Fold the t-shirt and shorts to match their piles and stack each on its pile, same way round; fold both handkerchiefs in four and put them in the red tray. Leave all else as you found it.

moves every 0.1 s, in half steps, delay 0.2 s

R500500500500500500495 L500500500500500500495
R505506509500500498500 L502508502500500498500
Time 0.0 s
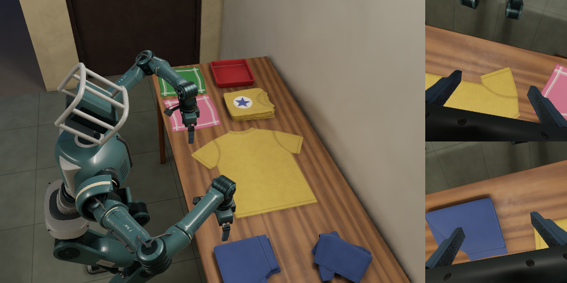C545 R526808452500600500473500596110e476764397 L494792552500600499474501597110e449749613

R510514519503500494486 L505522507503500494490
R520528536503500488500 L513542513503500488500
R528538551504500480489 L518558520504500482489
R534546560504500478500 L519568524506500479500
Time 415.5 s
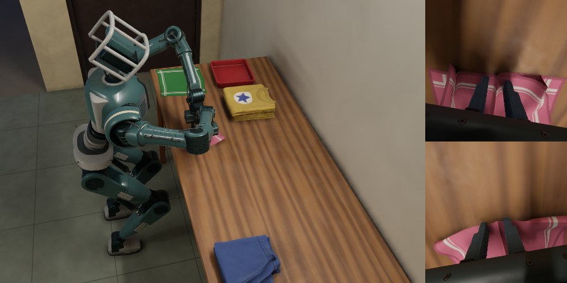C545 R512845585498600507407501464026e504763513 L503844606502600493597500523025e475750668

hold
hold
R500506498
R500506498500500500494 L498504502500500502494
hold
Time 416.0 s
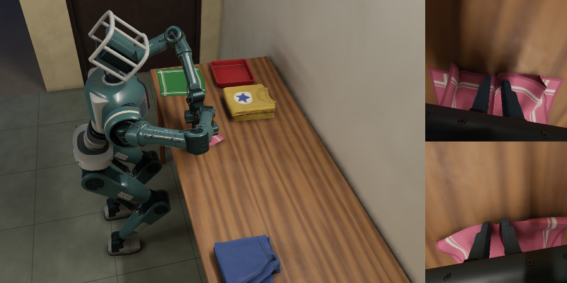C545 R512845585498600507407500464019e504763512 L503844606502600493597499523019e475750668

hold
hold
R498506498498500502493 L500504500500500500494
R500506498498500502493 L500504500500500500494
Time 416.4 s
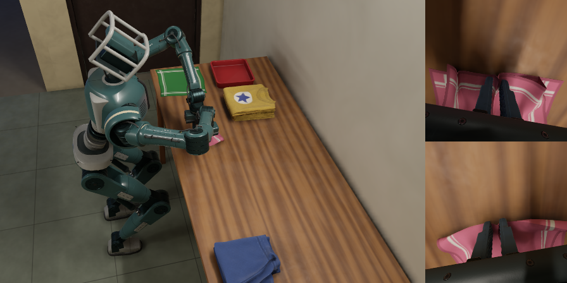C545 R512845585498600507407501464013e504763512 L503844606502600493597500523013e475750669

R500504500
R500504500500500500495
hold
hold
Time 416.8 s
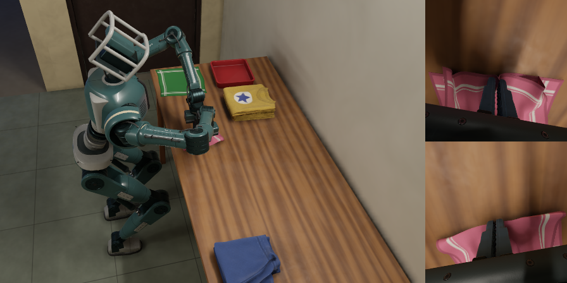C545 R512845585497600506407500464003e504763512 L503844606502600493597500523006e475750668

hold
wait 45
R500498498 L500500502
R500492498 L498492502
R500486500 L500484500
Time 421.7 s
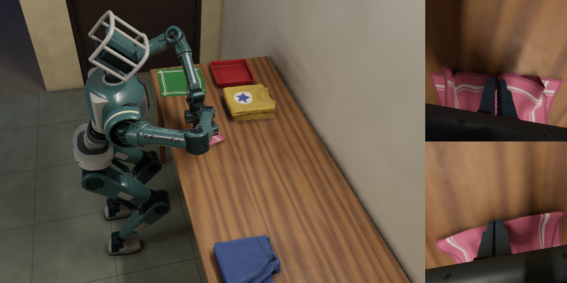C545 R511845585497600507407500464002e504763512 L503844606502600493597500523006e475750668

R500480500 L500480500
R500478500 L500478500
R500478500 L500478500
R500478500e494484499 L500478500
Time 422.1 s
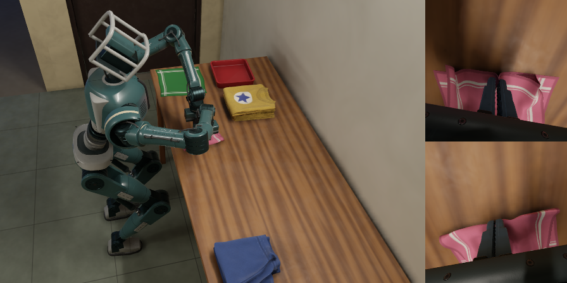C545 R512842585497600507407500464002e503762512 L503841606502600493597500523005e474748669

R500480500 L500480500
R500484500 L500484500
R500488500 L500488500
hold
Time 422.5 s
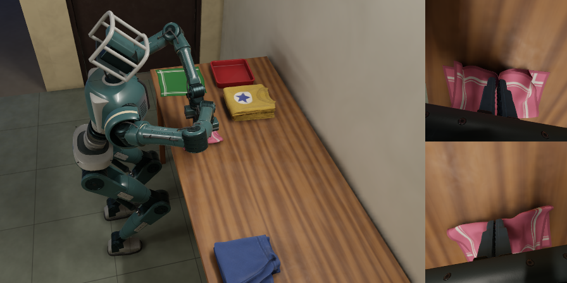C545 R511837585497600506407500464002e502759511 L503836606502600493597500523005e472746670

hold
hold
R500490500 L500490500
R500478500 L500478500
R500464500 L500464500500502500500
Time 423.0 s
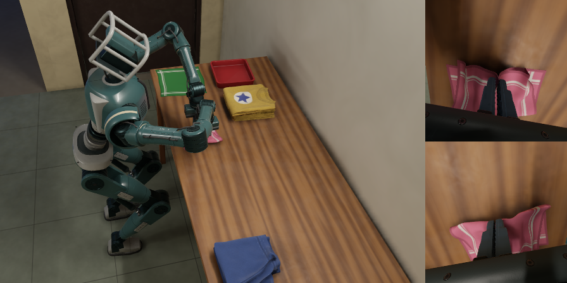C545 R512836585497600507407500464002e502759511 L503836606502600493597500523005e472746670

R498456500500502500500 L500456502
R500450500 L500450500
R498450500 L500450500
R498450500500502502500 L500452500502502500500
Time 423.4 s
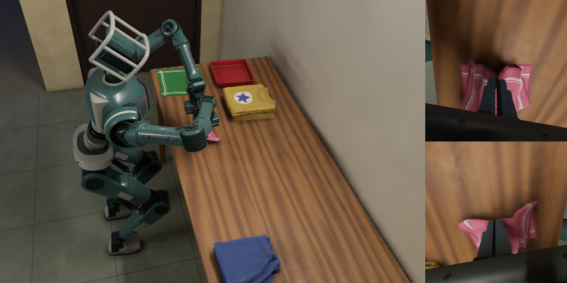C545 R512829585498600507407500464002e501756510 L503829606502600493597500522005e470743672

R498452500500504500500 L502452502502504500500
R500454502500506500500 L502454502500508500500
R500456502500510500500 L504456504500510500500
R497456506500512500500 L503456506500510500500
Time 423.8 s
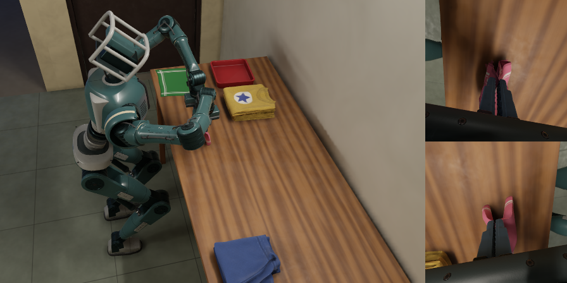C545 R511819585498600507406500466002e498753509 L503818606502600494598500521005e467739673

R497458506500512500500 L505458511500510502500
R497462508500510500500e491474509 L507460511500510500500
R497466508500510500500e493478509 L507466511500510500500
R497474506e495484508 L505476509500508500500
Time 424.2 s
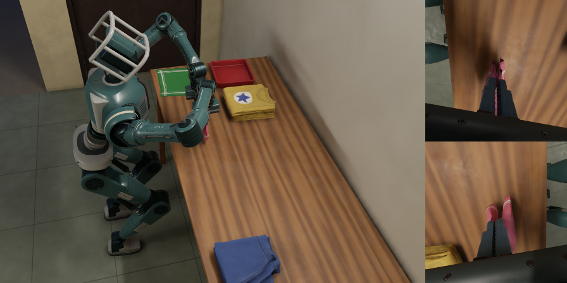C545 R511808586498600507403500474002e496747510 L504808608501600493599500513005e465737675

R498484504500504500500 L503486506
L502492502500502500500
R500498500
hold
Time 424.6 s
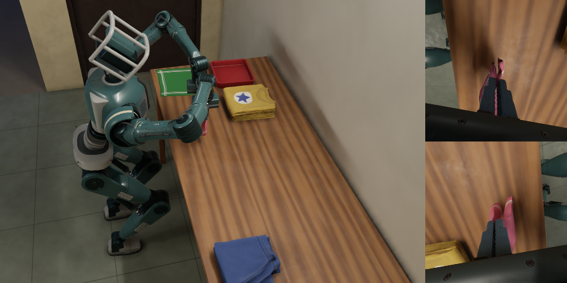C545 R511804587499600507403500478002e495745511 L505803609501600493600500508005e464736676

hold
hold
hold
hold
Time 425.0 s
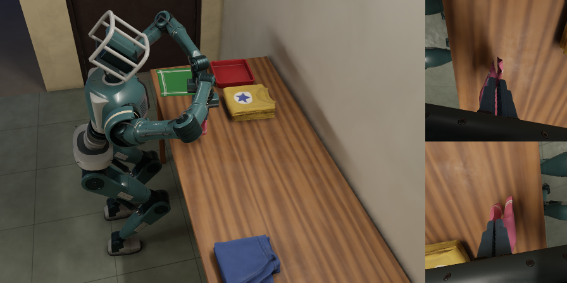C545 R511804587499600507402500478002e495745511 L505803609501600493600500508005e464736676

hold
hold
hold
hold
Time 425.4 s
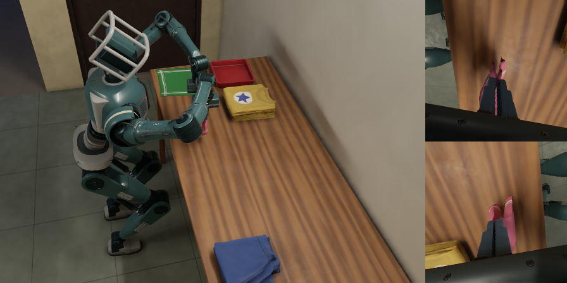C545 R511804587499600507402500478002e495745511 L505803609501600493600500508005e464736676

hold
hold
hold
hold
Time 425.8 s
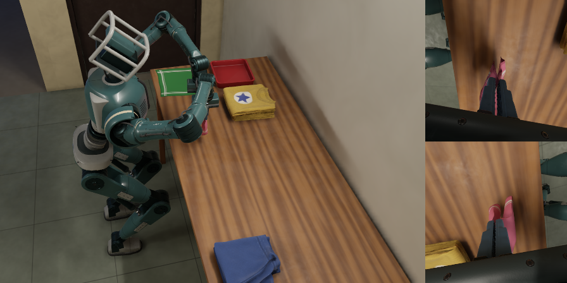C545 R511804587499600507402500478002e495745511 L505803609501600493600500508005e464736676

hold
hold
hold
hold
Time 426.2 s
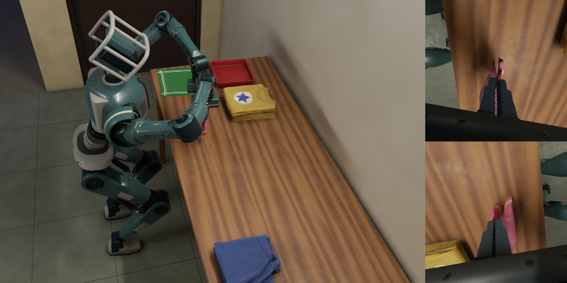C545 R511804587499600507402500478002e495745511 L505803609501600493600500508005e464736676

hold
hold
B501502500
B502507500
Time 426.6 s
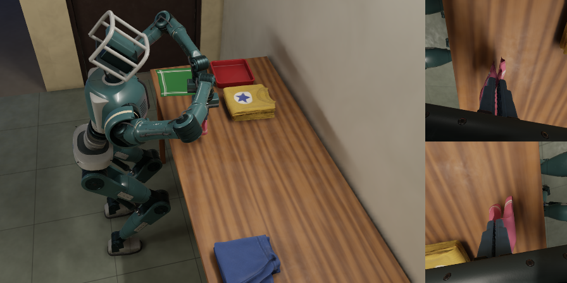C545 R511804587499600507402500478002e495745511 L505803609501600493600500508005e464736676

B504514500
B506521500
B509527500
B510531500
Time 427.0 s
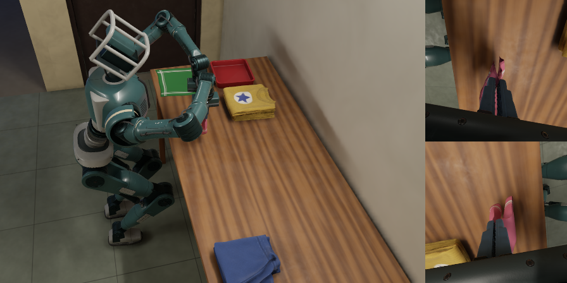C545 R511804590499600507402500478002e495745514 L505803612501600493600500508005e464736679

B511534500
B511534500
B511534500
B510532500
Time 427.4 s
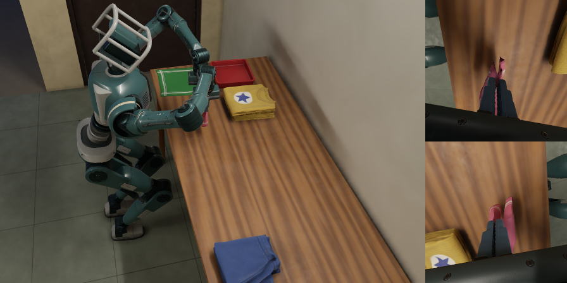C545 R511804605499600507402500478002e496745531 L506803627501600493600500508005e465736696

B508529500
B507523500
B505517500
B504510500
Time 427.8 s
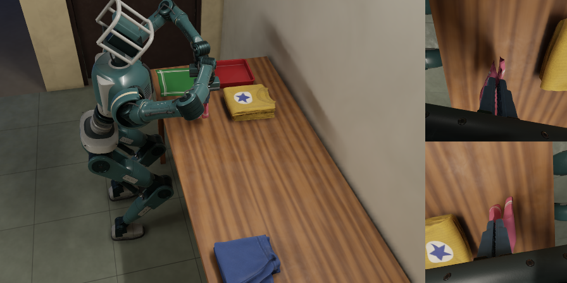C545 R512804618499600507402500478002e497745541 L506803640501600493600500508005e465736707

hold
hold
B500501500
B500503500
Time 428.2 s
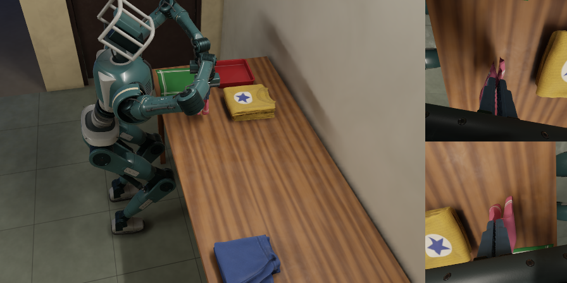C545 R512804623499600507402500478002e497745546 L507803645501600493600500508005e465736712

B501504500
B501504500
B502505500
B502506500
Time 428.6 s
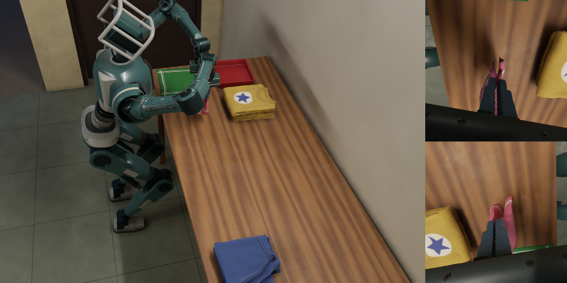C545 R512804624499600507402500478002e497745547 L506803646501600493600500508005e465736713

B502507500
B502508500
B503508500
B503508500
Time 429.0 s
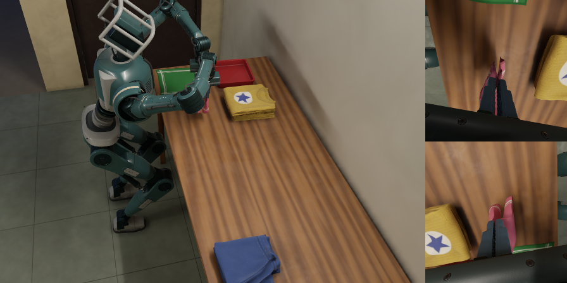C545 R512804626499600507402500478002e497745550 L507803648501600493600500508005e465736715

B503509500
B503510500
B503510500
B503510500
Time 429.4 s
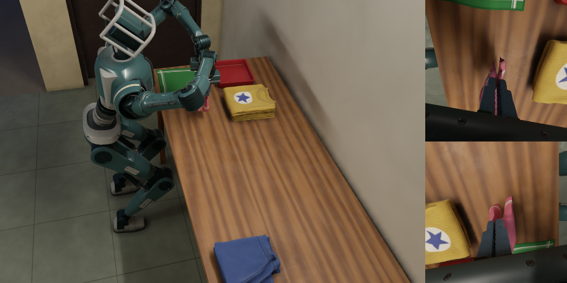C545 R513804630499600507402500478002e497745553 L507803652501600493600500508005e466736719

B503510500
B503510500
B503511500
B503511500
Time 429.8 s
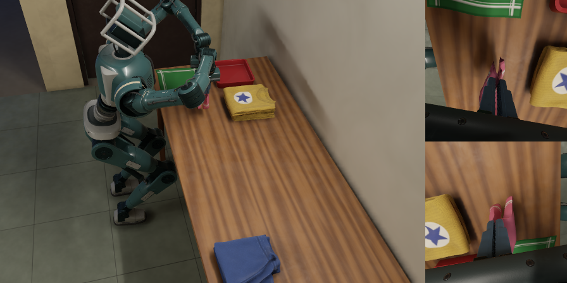C545 R513804634499600507402500478002e497745558 L507803656501600493600500508005e466736723

B504510500
B504510501
B503510500
B503510500
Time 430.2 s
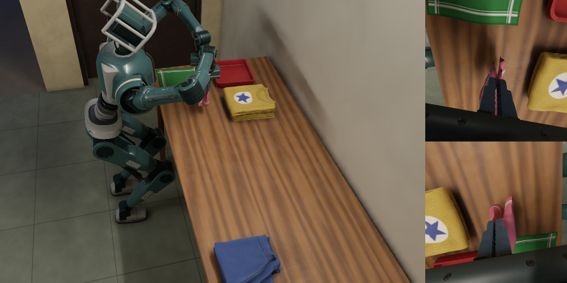C545 R513804640499600507402500478002e498745564 L507803662501600493600500508005e466736729

B503509500
B503509500
B502508500
L500500500 B502508500
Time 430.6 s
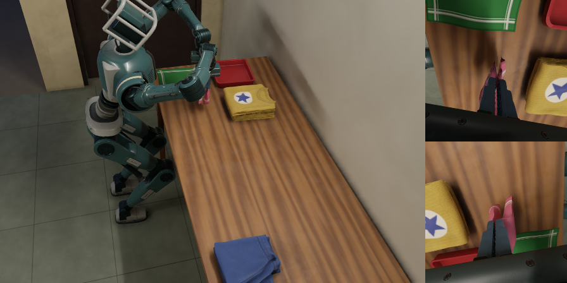C545 R513804644499600507402500478002e498745567 L507803666501600493600500508005e466736732

B502507500
B502506500
B502505500
B502504500
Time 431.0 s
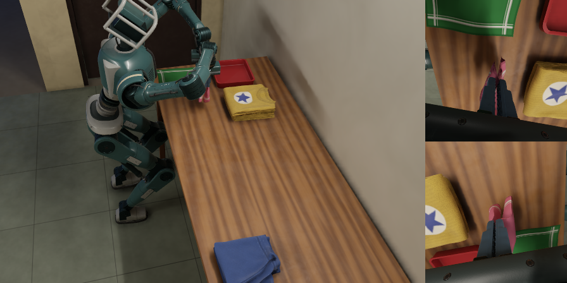C545 R513804647499600507402500478002e498745571 L508803669501600493600500508005e466736736

B501504500
hold
B500502500
hold
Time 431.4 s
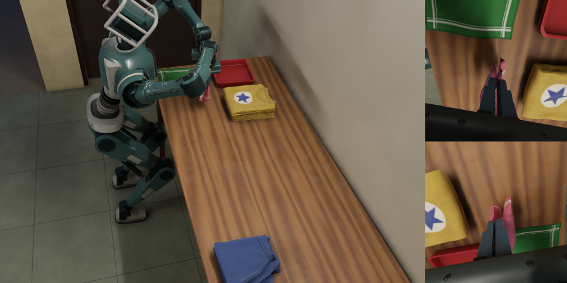C545 R513804649499600507402500478002e498745572 L508803671501600493600500508005e467736738

hold
hold
hold
hold
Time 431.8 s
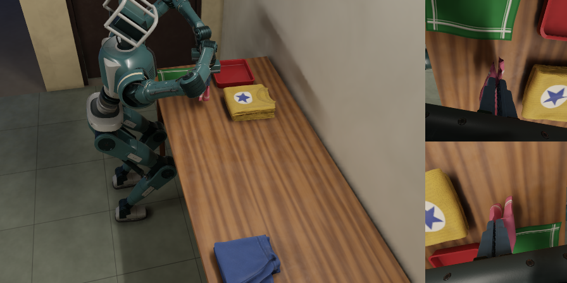C545 R513804650499600507402500478002e498745573 L508803672501600493600500508005e466736738

hold
hold
hold
hold
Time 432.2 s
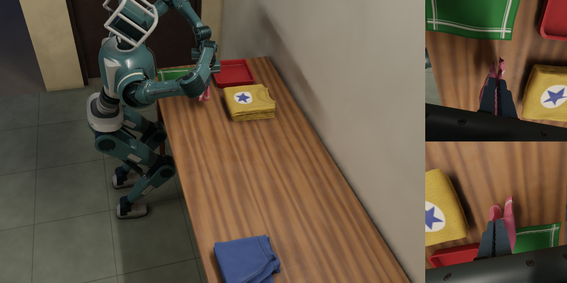C545 R513804650499600507402500478002e498745573 L508803671501600493600500508005e466736738

hold
hold
hold
hold
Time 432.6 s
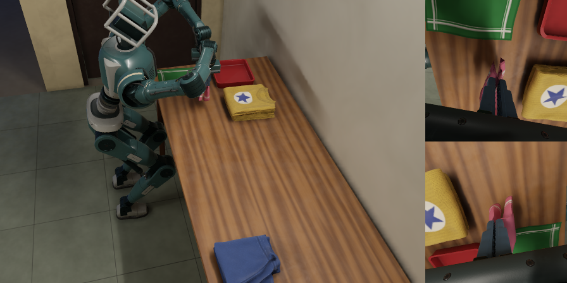C545 R513804650499600507402500478002e498745573 L508803671501600493600500508005e466736738

hold
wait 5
R503498506 L503498506
R504496517500500498500 L504496517500500498500
R509496531 L509496531
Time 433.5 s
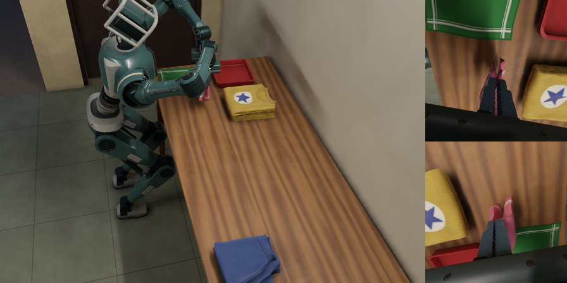C545 R513804650499600507402500478002e498745573 L508803672501600493600500508005e466736738

R513494542500500496500 L513494542500500496500
R520492553503500494500 L520492553502500496500
R523490561503502494500 L521490561503502494500
R525490565503502494500 L525490565503500494500
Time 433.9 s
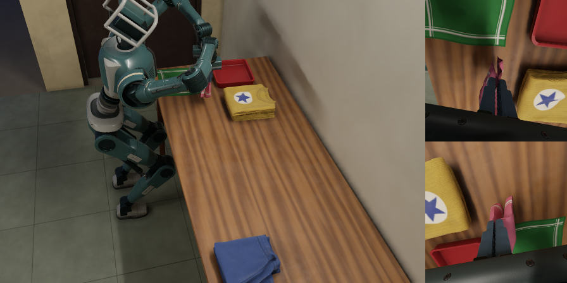C545 R516802657501600507403502478002e500744579 L510802679503600493600498508005e465736742

R527492567501500492500 L527492567501500494500
R529492566501500492500 L529492566503500492500
R529492564503500492500 L529494564503500492500
R530494560503500492500 L529494562503500494500
